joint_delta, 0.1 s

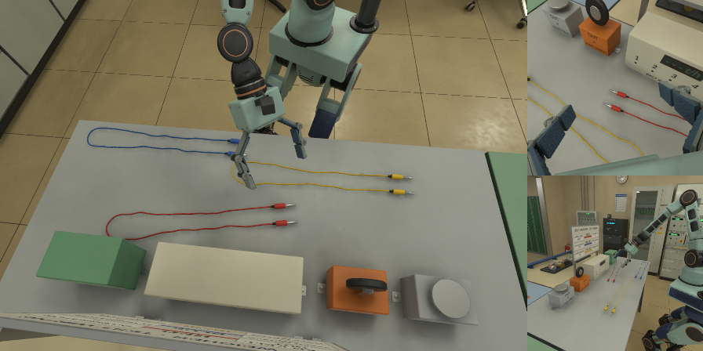R joints 32 22 40 124 56 23 60, 512 179 177, 35 56 -75, 92 -34 17, 138. Torso joints 331. Camera 769 321 754, -36 -26 -90, -54 84 -3

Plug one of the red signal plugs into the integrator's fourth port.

R534511523502547490550500
